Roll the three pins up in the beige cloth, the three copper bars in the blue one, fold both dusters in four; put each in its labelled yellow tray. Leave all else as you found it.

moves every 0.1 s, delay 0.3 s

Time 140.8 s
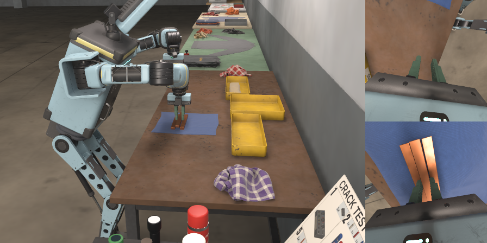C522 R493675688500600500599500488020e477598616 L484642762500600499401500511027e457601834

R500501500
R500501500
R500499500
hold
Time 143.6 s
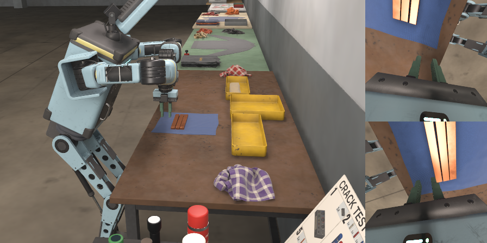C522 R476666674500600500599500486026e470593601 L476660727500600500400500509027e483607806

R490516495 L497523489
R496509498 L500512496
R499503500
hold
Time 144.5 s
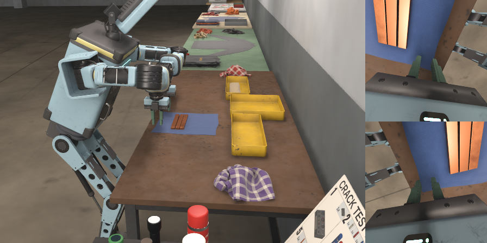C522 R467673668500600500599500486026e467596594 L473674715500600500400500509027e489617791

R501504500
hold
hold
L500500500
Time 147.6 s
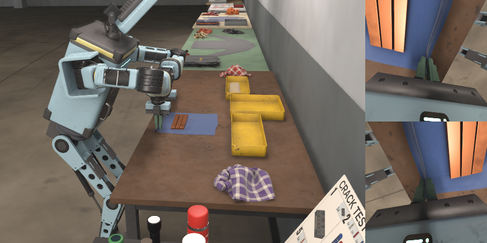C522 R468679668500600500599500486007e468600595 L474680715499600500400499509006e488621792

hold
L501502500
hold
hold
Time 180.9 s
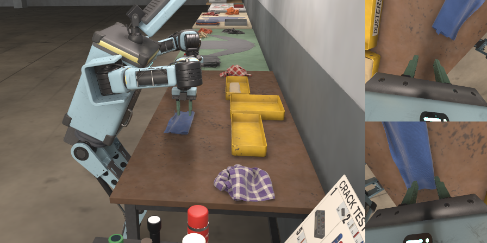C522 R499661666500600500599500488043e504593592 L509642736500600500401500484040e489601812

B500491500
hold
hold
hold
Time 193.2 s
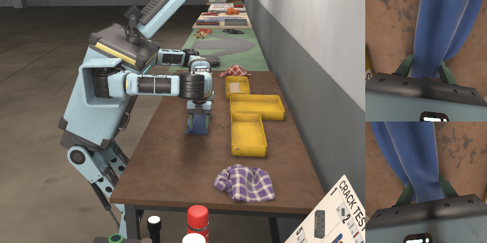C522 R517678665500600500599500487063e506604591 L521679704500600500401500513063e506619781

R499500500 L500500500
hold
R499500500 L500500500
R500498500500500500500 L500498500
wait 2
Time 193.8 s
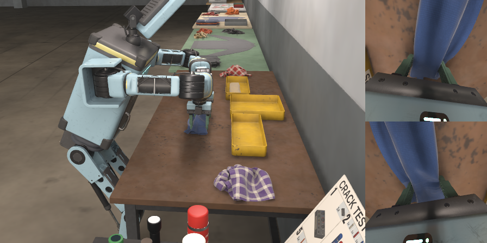C522 R516678665500600500599500486063e506605591 L521679704500600500401500513063e506619781

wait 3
R499500500500499500515 L500500500500499500514
R499501500500499500508 L500501500500499500508
hold
L500501500500500500497
L500500500
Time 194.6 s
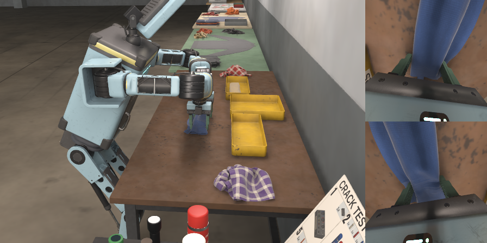C522 R516678665500600500599500487070e506605591 L521679704500600500401500513076e506619781

hold
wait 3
L500500500500500500503
hold
L500500500500500500497
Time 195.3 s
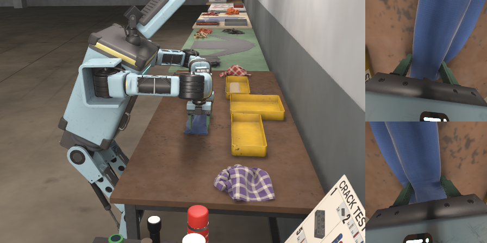C522 R516678665500600500599500487071e506605591 L521679704500600500401500513068e506619781

hold
hold
hold
hold
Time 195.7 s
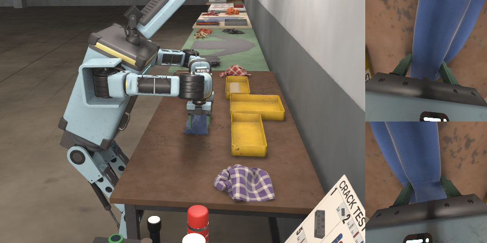C522 R516678665500600500599500487071e506605591 L521679704500600500401500513068e506619781

hold
L500500500500500500503
hold
hold
L500500500500500500497
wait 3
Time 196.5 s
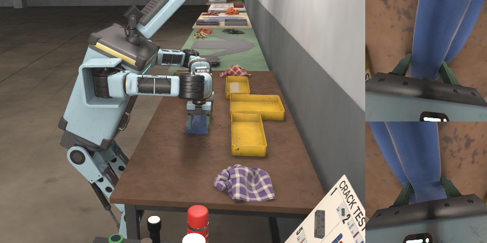C522 R516678665500600500599500487071e506605591 L521679704500600500401500513071e506619781

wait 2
L500500500500500500503
hold
L500500500500500500497
hold
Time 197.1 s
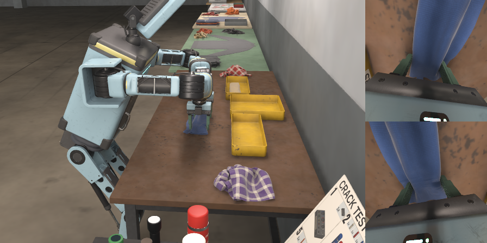C522 R516678665500600500599500487071e506605591 L521679704500600500401500513070e506619781

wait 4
L500500500500500500503
hold
hold
L500500500500500500497
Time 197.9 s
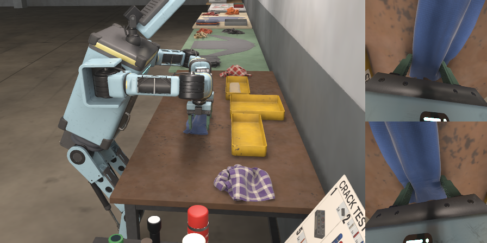C522 R516678665500600500599500487071e506605591 L521679704500600500401500513068e506619781

hold
hold
hold
hold
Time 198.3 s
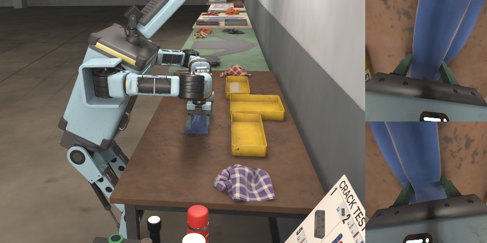C522 R516678665500600500599500487071e506605591 L521679704500600500401500513068e506619781

hold
L500500500500500500503
hold
L500500500500500500497
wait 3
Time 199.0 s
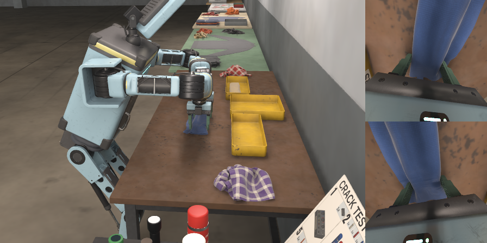C522 R516678665500600500599500487071e506605591 L521679704500600500401500513070e506619781

hold
R500500500500500500508 L500500500500500500510
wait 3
R500500500500500500508 L500500500500500500508
hold
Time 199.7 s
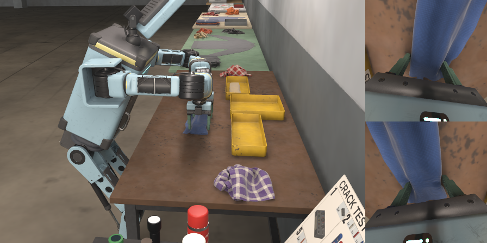C522 R516678665500600500599500487079e506605591 L521679704500600500401500513078e506619781

hold
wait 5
R500495500 L500495500
R500488500 L500489500
R500481500 L500482500501500499500
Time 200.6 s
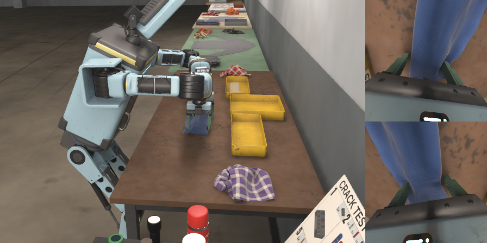C522 R516678665500600500599500487087e506605591 L521679704500600500401500513086e506619781

R499478500500500500479 L498478500501500499480
R493480501 L491480500
R486485502499500501460 L485486501500500500462
R480492503 L479492503
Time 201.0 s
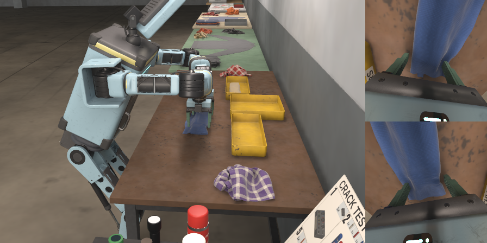C522 R516674665500600500599500487087e506602591 L521675704500600500401500512086e506617781

R477498503500500500473 L477497503500500500472
R480500502 L480500503
R486500501 L486501502
R492500501 L493500501
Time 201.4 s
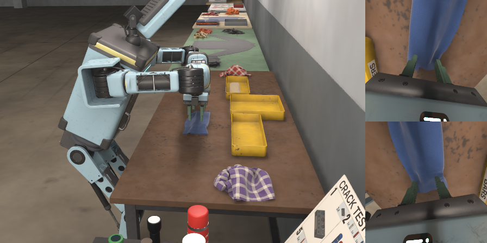C522 R511667666500600499599500487039e506599591 L515668705501600500401501512039e506615782

L498500500
hold
hold
R498519501500500500496 L498519499500501501496
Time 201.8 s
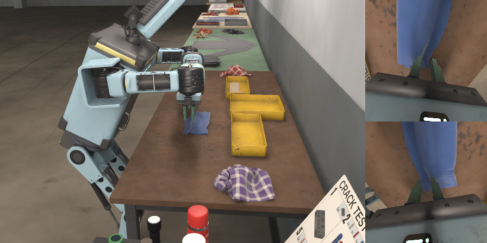C522 R504667667500600500599500487025e506598591 L509668706501600500401501512024e505615783

R495534502 L497534499e498515499
R495527502 L497527500e498511500
R498509501
L500501500
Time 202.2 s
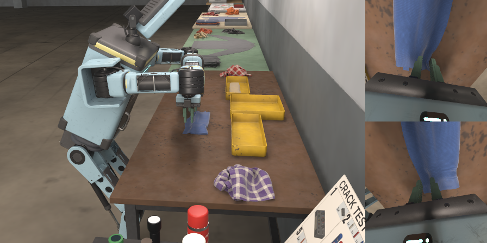C522 R503673667500600500599500487021e506600591 L508674705500600501401500513020e505617783

hold
hold
hold
hold
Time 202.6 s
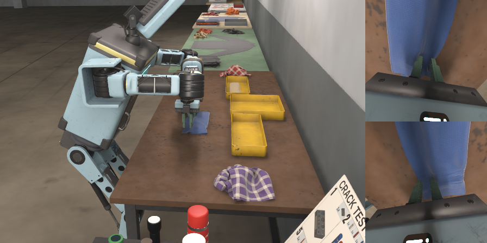C522 R503677667500600500599500487021e506604593 L508678705500600500401500513020e504619783

hold
R501502500 L501501500
L500502500
R500503500 L500502500
R500503500
L501502500
R501502500
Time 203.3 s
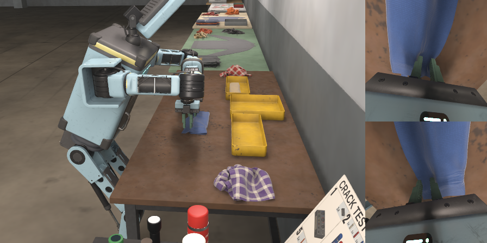C522 R503677667500600500599500487020e506604593 L508678705500600500401500513020e504620783

L500502500
R500503500
L501502500
L501502500
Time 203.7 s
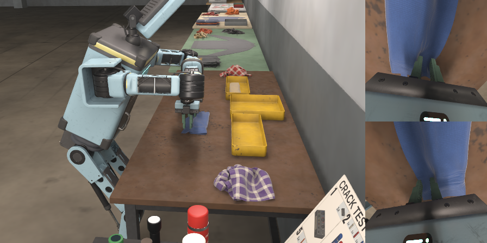C522 R503678667500600500599500487020e506605593 L508679705500600500401500513020e504620783

hold
hold
L501501500
hold
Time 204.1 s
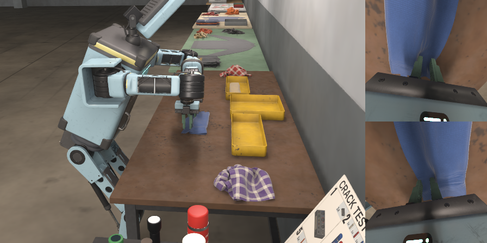C522 R503678667500600500599500487020e506605593 L508679705500600500401500513020e504620783

hold
R502502500500500501495 L501501500499500500496
R502502499500500501490 L502501500500500500490
R502502499500500500500 L502501500500500500496
R502501500500500500497 L501500499500500500497
L501500500
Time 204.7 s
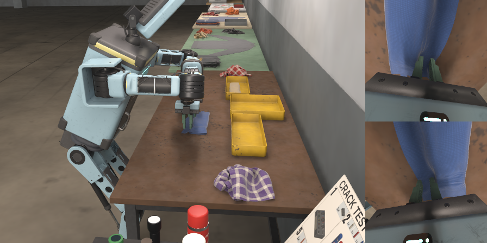C522 R503678667500600500599500487012e506605593 L508679705500600500401500513010e504620783

R502501500500500500503 L502500500
L502500500500500500506
hold
hold
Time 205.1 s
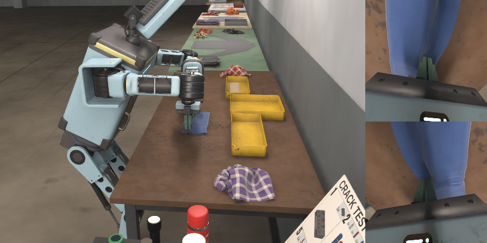C522 R503679667500600500599500487005e506605593 L509679705500600500401500513002e504620783

R501501500500500500495 L500500500500500500495
hold
hold
hold
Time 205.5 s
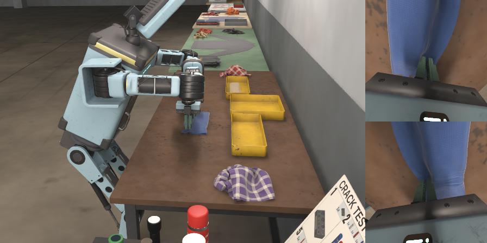C522 R504679667499600500599501487005e506605593 L509679705500600500401500513006e504620783

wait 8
R499501500
R496501500 L499500500
R495501500
R494501500 L498500500
R494501501 L498500500
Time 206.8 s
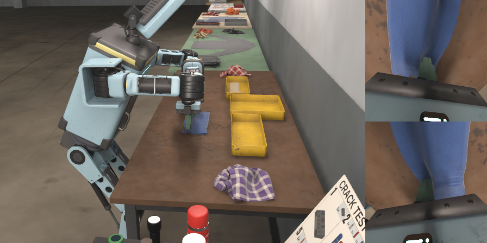C522 R504679667499600500599501487000e506605593 L509679705500600500401500513000e504620783

R494501501 L498500500
R494501501
R494500500 L498500500
R496498500 L499498500
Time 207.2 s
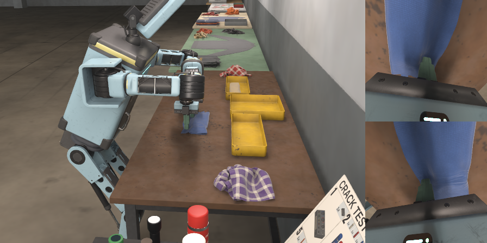C522 R501679667500600500599500487000e507605593 L508679705500600500401500513000e504620783

R498495500500500500525 L500495500500500500525
R500492500 L500492500
R501492500 L500492500
L500495500
